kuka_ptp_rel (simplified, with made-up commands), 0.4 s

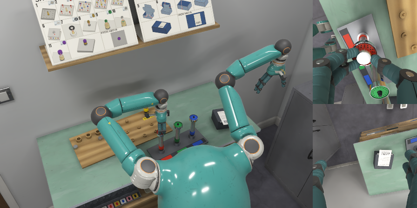R joints 133 23 79 88 61 115 -4, 341 -490 405, 0 0 -100, 0 100 0, 126, tips 0 -75 146, 12 74 147, -12 74 147. L joints 114 54 -75 114 -75 88 76, 401 67 194, 2 -1 -100, 99 -15 2, 17, tips 0 17 145, 12 -18 146, -12 -16 146. Torso joints 451. Base. Camera -671 374 1376, 72 -19 -67, -26 -96 -1

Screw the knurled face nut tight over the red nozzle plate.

L: PTP_REL {A1 -2.48, A2 -0.92, A3 3.20, A4 -0.06, A5 -1.21, A6 2.28, A7 -43.83}
L: GRIP(1.9)
